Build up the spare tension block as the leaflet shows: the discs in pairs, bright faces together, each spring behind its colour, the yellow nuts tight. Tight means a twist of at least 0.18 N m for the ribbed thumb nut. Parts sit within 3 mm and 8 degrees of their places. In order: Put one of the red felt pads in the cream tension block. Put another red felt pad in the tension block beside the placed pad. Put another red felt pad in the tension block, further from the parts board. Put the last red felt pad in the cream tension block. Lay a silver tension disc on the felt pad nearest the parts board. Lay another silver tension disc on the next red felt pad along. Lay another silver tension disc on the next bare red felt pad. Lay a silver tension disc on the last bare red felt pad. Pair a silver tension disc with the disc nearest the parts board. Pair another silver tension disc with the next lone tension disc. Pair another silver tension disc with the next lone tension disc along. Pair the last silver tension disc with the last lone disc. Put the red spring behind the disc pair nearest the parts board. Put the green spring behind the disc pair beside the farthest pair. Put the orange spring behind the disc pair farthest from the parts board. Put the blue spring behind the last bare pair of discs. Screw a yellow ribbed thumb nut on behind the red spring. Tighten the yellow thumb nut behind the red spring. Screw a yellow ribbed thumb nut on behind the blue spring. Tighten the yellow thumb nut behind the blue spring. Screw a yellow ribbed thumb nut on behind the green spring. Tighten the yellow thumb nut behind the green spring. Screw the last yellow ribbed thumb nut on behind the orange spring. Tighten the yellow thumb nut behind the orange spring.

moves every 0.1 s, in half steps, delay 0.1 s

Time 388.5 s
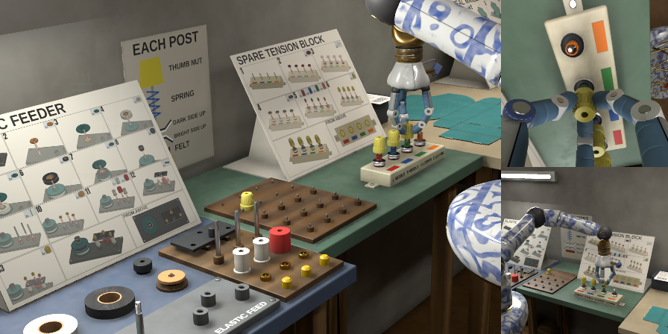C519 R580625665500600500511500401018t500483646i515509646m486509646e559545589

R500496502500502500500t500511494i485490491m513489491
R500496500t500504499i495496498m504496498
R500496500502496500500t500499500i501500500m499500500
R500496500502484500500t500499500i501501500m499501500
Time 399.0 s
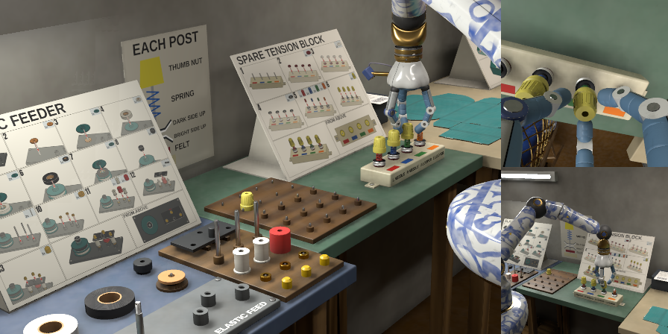C519 R580625666500600500569500573032t500476647i521512646m479512647e571530591

R500498498498390502500
R500500500498390500500
R500500500500390500500e523484507
R500498500500390502500
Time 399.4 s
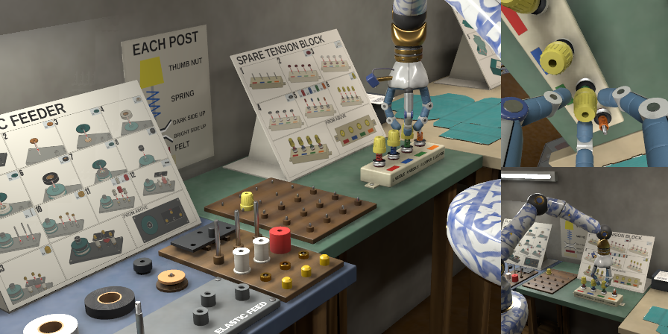C519 R580625665500600500493500600032t500476647i521512646m479512647e577526592

R502500500500390500500
R502500500500390500500
R500500500498390500500
R500498500498390500500e525492507
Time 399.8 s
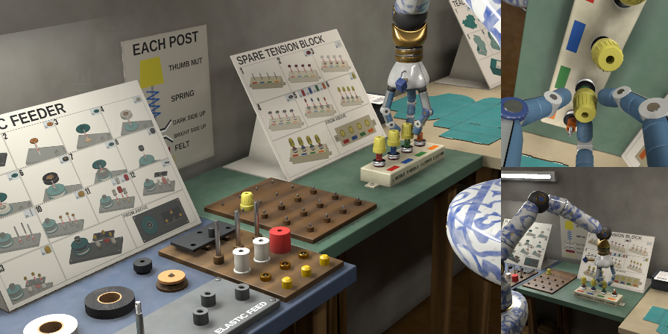C519 R580625665500600500421500561032t500476647i521512646m479512647e583523594

R500500500500390502500
R500500500500390502500
R500500498498390500500
R500500500500390500500
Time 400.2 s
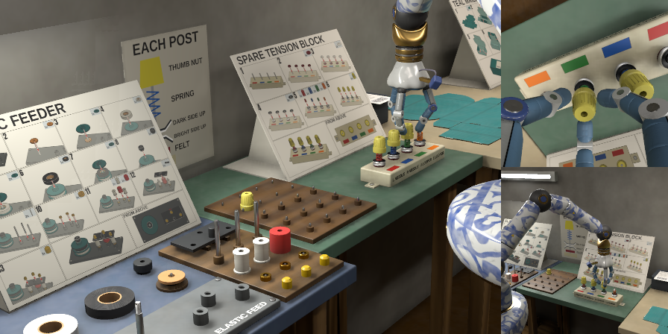C519 R580625665500600500401500483032t500476647i520512646m479512647e590521596

R500500500500390500500
R500498500500390500500e521494506
R498498500500390502500
R498500500498396502500
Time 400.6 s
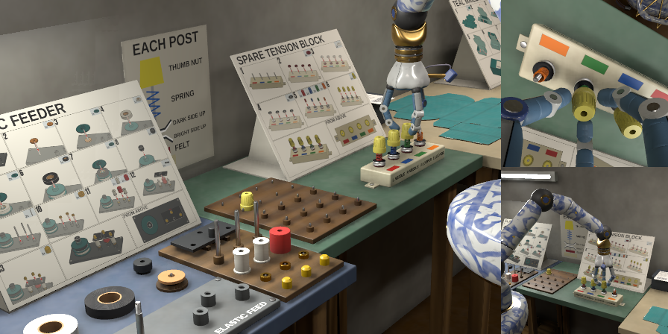C519 R580625666500600500447500415032t500476647i520512646m479512647e596519598

R502500500500436500500
hold
R500500500500498500500
R500500500
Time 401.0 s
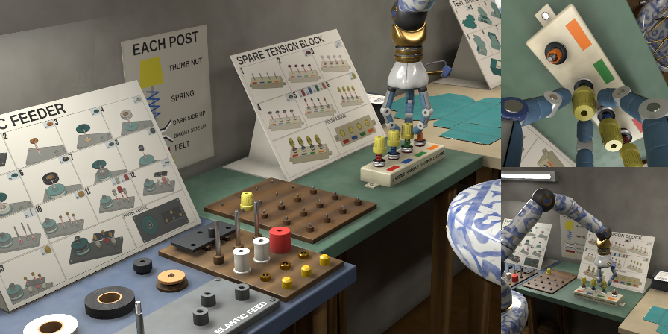C519 R580625666500600500473500404032t500476647i520512646m479512647e598519599

Rt500503500i499499501m502498500
Rt500506500i497498501m504497500
Ri496497500m504497500
Rt500506500i495497500m505497500
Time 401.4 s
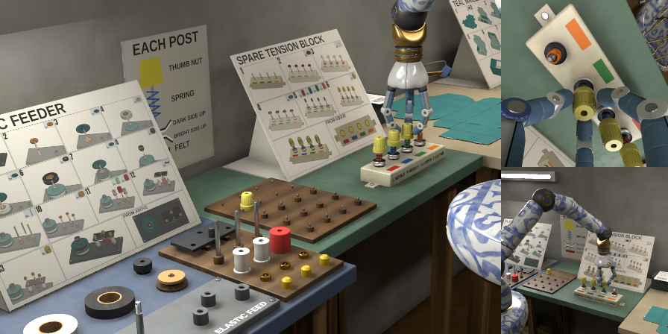C519 R580625666500600500473500404025t500480647i519511647m482510647e598519599

Ri495497500m505497500
Rt500500499i495497500m505497500
Rt500505498i496497498m504498498
Rt500511495i488493493m511494493
Rt500518492i482490488m518490488
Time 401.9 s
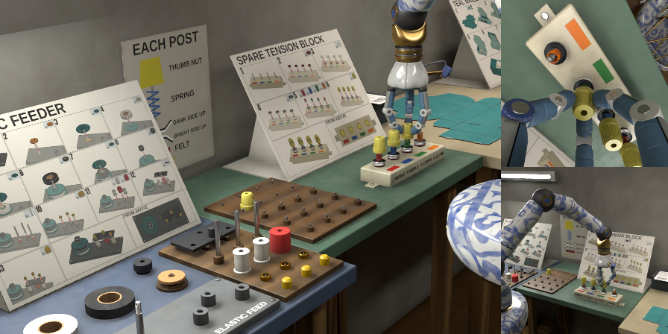C519 R580625666500600500473500404020t500482647i516509647m485509647e598519599

Rt500518491i480488487m520488487
R500498500500508500500m519488488
R500498500500546500500
R500498500500586500500
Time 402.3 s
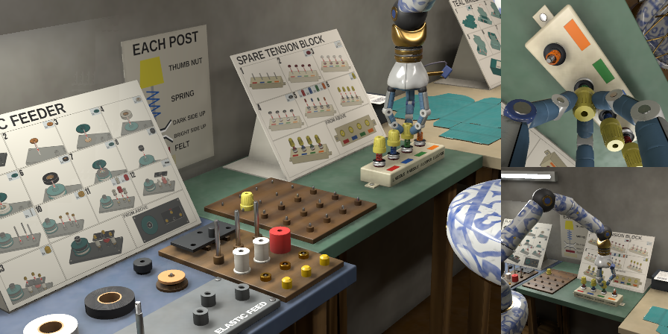C519 R580625666500600500459500409018t500483647i514509646m486509646e597519598

R500498498500606500500
R500498498500610498500e465504488
R500498498500612498500
R500498498500610498500
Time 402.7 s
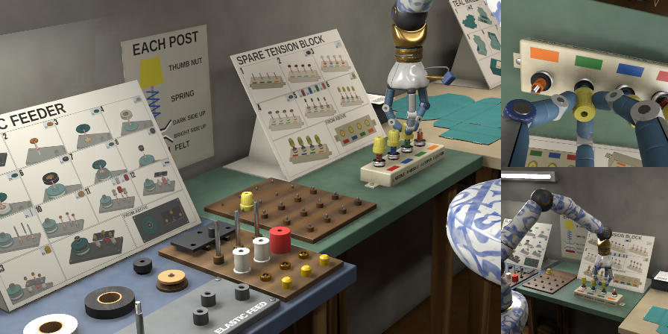C519 R580625666500600500405500467018t500483647i514509646m486509646e590521597

R500498498502610500500
R500498498502610500500
R500498498500612500500
R500498498500610500500i482487488m518487488e465516490
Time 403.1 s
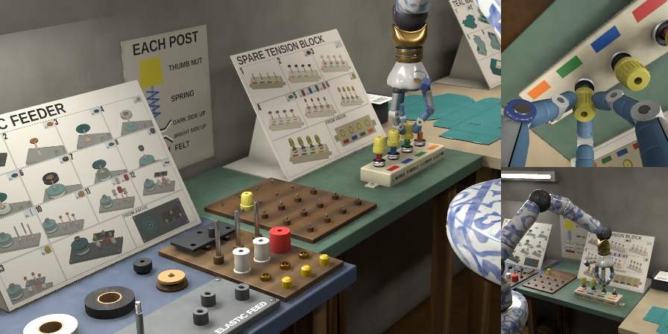C519 R580625666500600500412500548018t500483646i514509646m486509646e585522595

R500498498500612500500
R500498498500610498500
R500498498500610498500
R498498498500610500500
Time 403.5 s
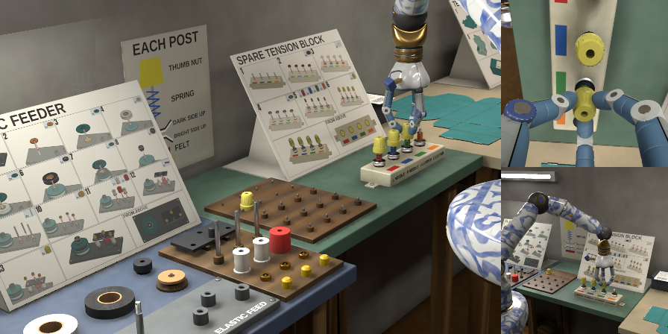C519 R580625666500600500477500597018t500483646i514509646m486509646e578526593

R498498498500612500500
R500498498500608500500e469518490
R498498498500610500500m518486488
R498496498500610498500
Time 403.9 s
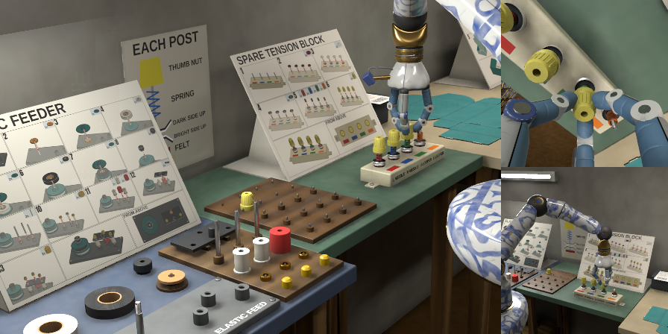C519 R580625666500600500557500582018t500483646i514509646m486509646e572530592

R498496498500610498500
R498498498502610500500
R498498498502612500500e473524491
R498496500500610500500
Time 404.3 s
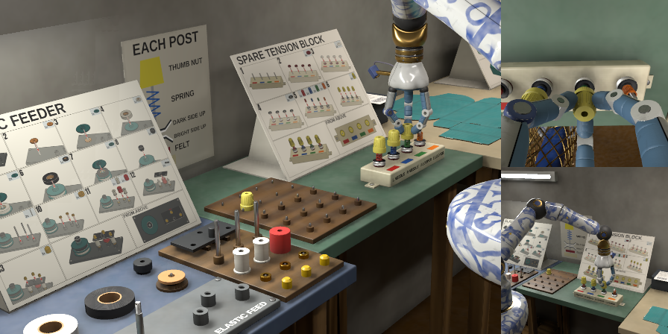C519 R580625665500600500599500512018t500483646i515509646m486509646e566535590

R498496500500610498500m517485488
R498496500500610498500
R498496500500610500500e478528496
R498496500502608500500
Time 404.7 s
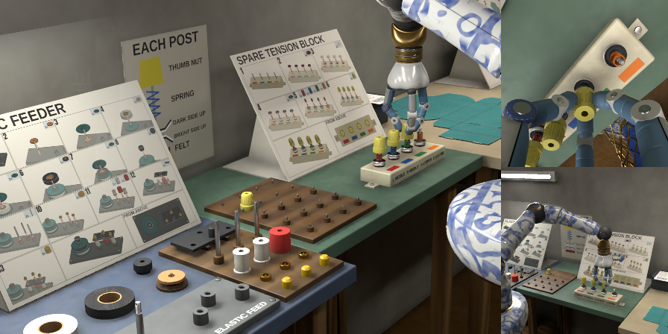C519 R580625665500600500576500435018t500483646i515509646m486509646e562540589

R500496502500610500500
R500496502500604500500
R500496502500564500500
hold
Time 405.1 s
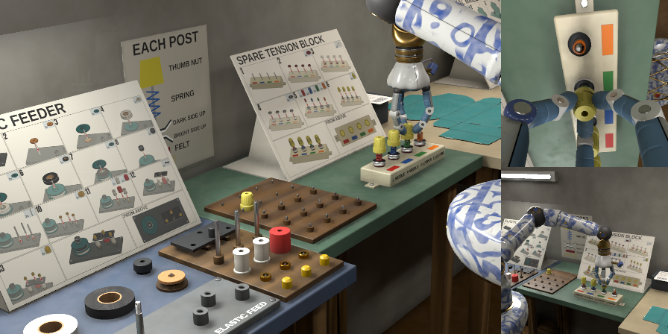C519 R580625665500600500517500401018t500483646i515509646m486509646e559544589

hold
hold
R500496500500502500500t500509497i490493495m509492495
R500496500500504500500t500501500i499500500m501500500
R502496500500498500500t500499500i501501500m499500500
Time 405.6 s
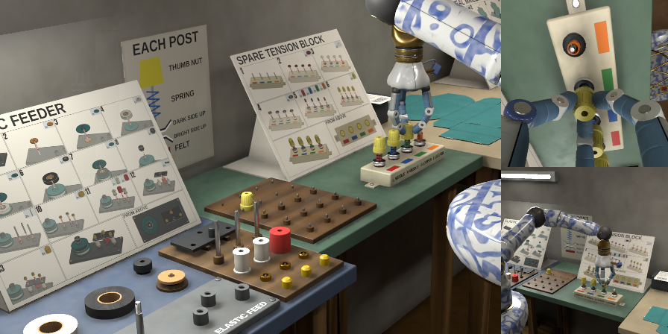C519 R580625665500600500514500401019t500483647i515509647m486509646e559544589

R502498500500484500500t500499499i501501499m499501499e498502498
R500498498500448500500t500498499i501501499m498500499
R500500498500410500500t500498499i502501499m498501499
R500500500500392500500t500495500i505502500m495502500
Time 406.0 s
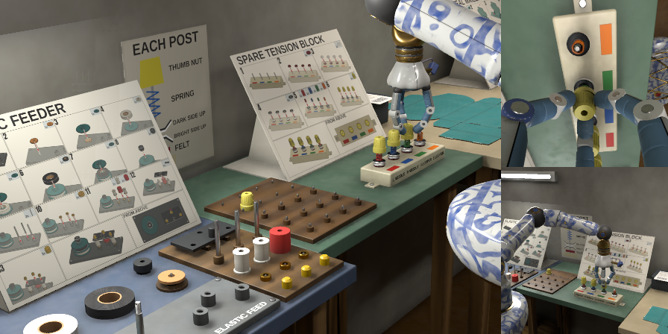C519 R580625665500600500540500408024t500480647i517511647m484510646e560542589

R500500500500388500500t500495500e516476502
R500500498500390500500i503501500
R500500500500390500500t500499500i501500500
R500498500500390500500e520478504
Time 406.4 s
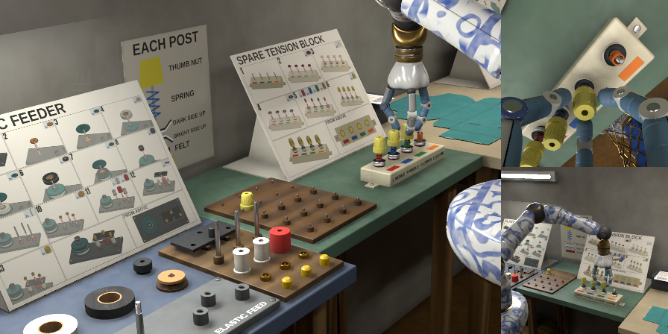C519 R580625665500600500595500468033t500475647i521512646m480512646e564537590

R500498500498388500500
R502500498498390500500
R500500500500390502500
R500498500500390502500e522478504
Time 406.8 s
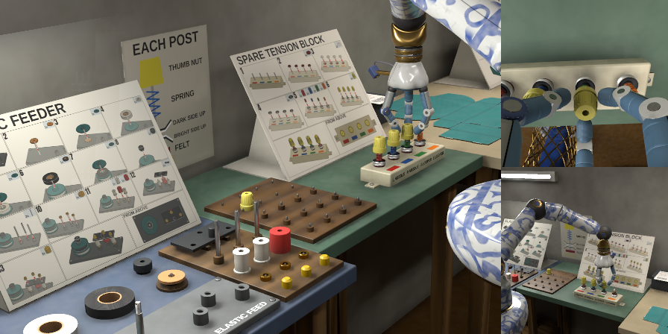C519 R580625665500600500587500550033t500475647i521512646m479512646e570531591

R500498500500390500500
R500500498500388500500
R500500498498390500500
R500498500498390500500
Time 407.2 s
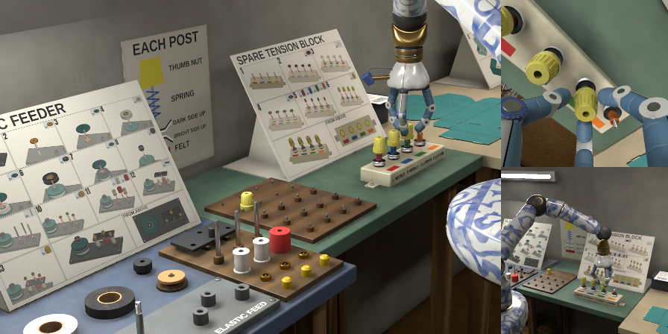C519 R580625665500600500521500598033t500476647i521512646m479512646e575527592

R500500500500392500500e527486507
R502500500500390502500
R500498500498390502500
R500498500498388500500
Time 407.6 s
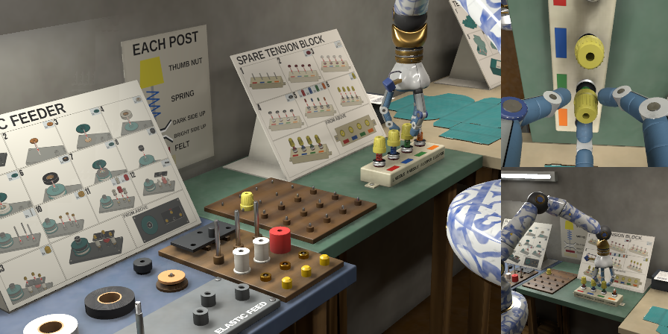C519 R580625665500600500442500581033t500476647i521512646m479512646e582523594

R500500500500390500500e523490507
R500500500500392502500
R500500500500400500500
R502502498500436500500
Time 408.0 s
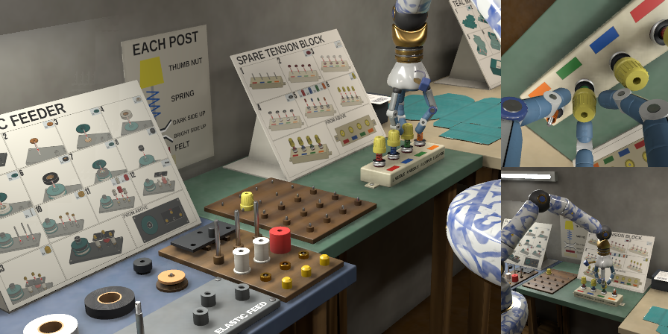C519 R580625666500600500401500512031t500476647i519513646m479512646e588521595

Ri503499501
Ri501500501
R500498500
hold
hold
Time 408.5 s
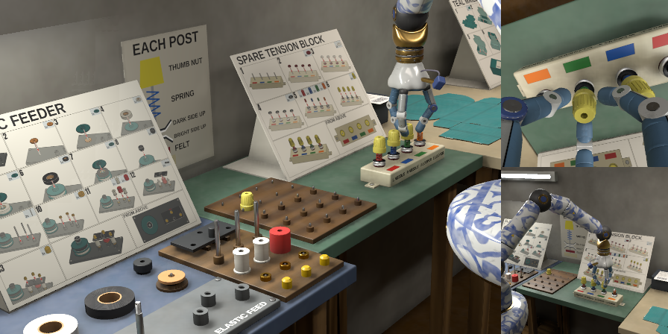C519 R580625665500600500400500494033t500475647i521512647m479512646e589521596

R500502500
hold
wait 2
Rt500505500i494497500m503498501
hold
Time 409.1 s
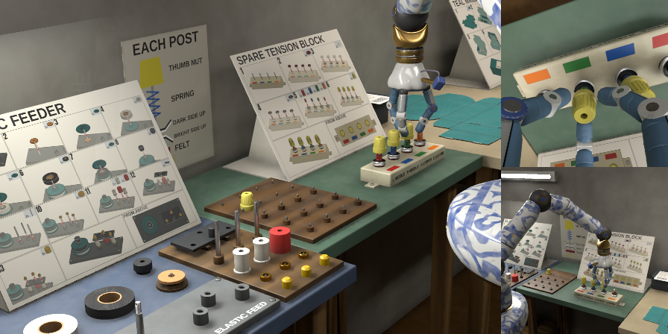C519 R580625665500600500400500494031t500476647i521512647m479512646e589521596

Rt500505500m504498500
Rt500505500i494497499m505497500
Rt500505500i494497499m501499499
Rt500505500i499499500
Rt500505497i492496496m509495496
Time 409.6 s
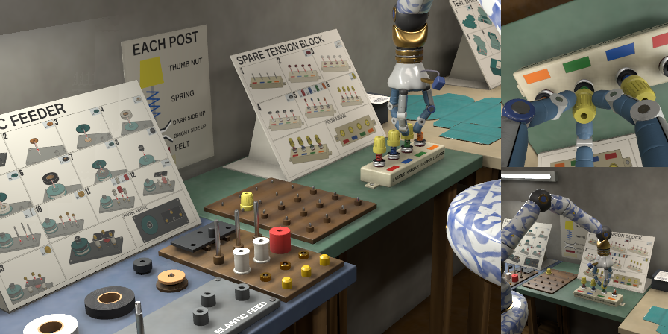C519 R580625665500600500400500494021t500483647i515509648m481511647e589521596

Rt500510495i486492492m516491493
R500500500500522500500t500511494i484491491m517490492
R500500500500564500500i485491491
R500500498500594500500m514491492
R500500498500602498500t500512494i483491490m516490491
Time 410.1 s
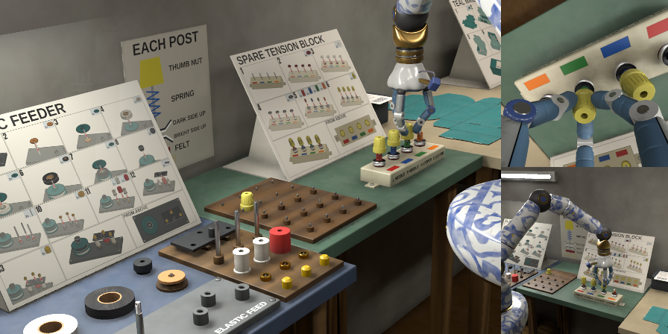C519 R580625665500600500403500526019t500483646i514508647m484510647e586522595

R500500498500602498500t500513493i481490488m518488489e467514492
R502498498500602500500t500515492i479489487m520487488
R502498498500602500500
R502498498500602500500t500514493
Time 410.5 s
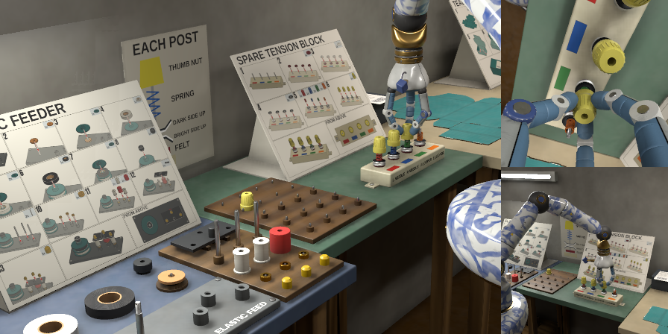C519 R580626665500600500449500586018t500484646i514508647m484510647e579525593

R502498498500602498500e469518492
R502498498500602498500
R502498498500602500500
R502498498500604500500
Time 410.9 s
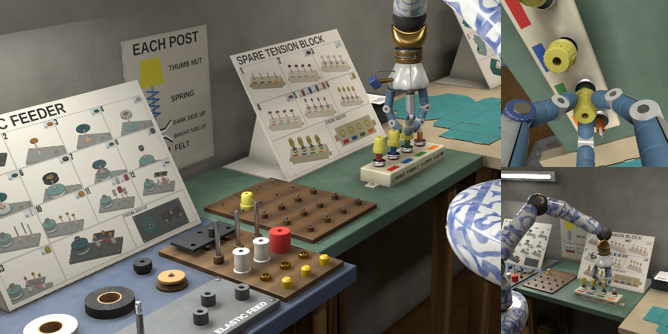C519 R580626665500600500524500597018t500484646i515508647m485511646e574528592

R502498498500604498500i478490487m517485488e471522493
R500498498500604498500
R500498498502602500500i476493487m515485489
R502498500502604500500
